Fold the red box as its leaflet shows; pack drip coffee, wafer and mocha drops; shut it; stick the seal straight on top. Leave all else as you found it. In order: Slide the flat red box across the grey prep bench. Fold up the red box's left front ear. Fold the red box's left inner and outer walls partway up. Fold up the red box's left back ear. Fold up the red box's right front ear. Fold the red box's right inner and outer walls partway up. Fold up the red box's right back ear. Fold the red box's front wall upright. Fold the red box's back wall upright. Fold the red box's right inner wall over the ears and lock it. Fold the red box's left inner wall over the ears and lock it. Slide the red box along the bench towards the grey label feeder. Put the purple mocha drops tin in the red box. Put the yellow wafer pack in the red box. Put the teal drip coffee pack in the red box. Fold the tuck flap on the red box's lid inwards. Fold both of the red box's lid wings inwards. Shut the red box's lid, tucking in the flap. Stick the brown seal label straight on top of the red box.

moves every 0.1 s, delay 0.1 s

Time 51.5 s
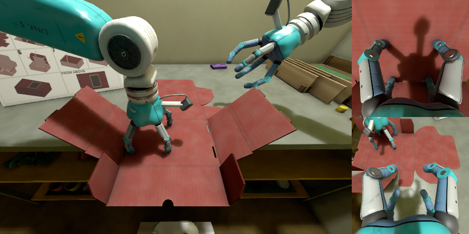C543 R546536334428570499548551571072t500457623i543500623m500543623r457500623e622494273 L485563299500600504571502430112t500563623i563500623m500437623r437500623e417485294 E500543

R498545497 L498504496517500500500t500500501
R494538497500500502500 L498504498513500500500m500500501
R489527497500500507500 L498505499507500499500
R484514498500500510500 L498507501499500500500
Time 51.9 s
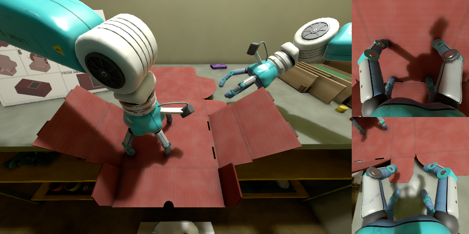C543 R544554333427569499548551571073t500457623i543500623m500543623r457500623e618504272 L485562299501597523571515432112t500563623i563500623m500437623r437500623e417485295 E500543

R482503499500501512500 L498508502491500500500i495500501
R483495500500501509500 L498509503487500500500r509500502
R487489502500500504500 L498510503485500500500
R483482502 L498509502488500500500
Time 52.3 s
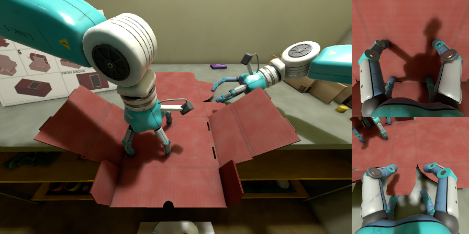C543 R537555333418558500541558571073t500457623i543500623m500543623r457500623e614508271 L485562299501600508571505430112t500563624i562500623m500437623r437500623e416484295 E500543

R473474501 Li496500501
R462477500
R456489500r502500500 L498507499500500500500t500500499
R457503500500500501500e477503514
